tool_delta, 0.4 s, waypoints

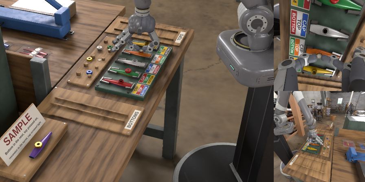R 25 946 1551, -2 100 0, -99 -2 17, 10, tips 0 -18 158, 30 116 164, 0 15 160, -30 122 159. Base. Camera 976, 0 60 80, 100 -1 0

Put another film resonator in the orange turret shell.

R500500502500500500504t500497500i500500500m500502500r500500500 B500500500
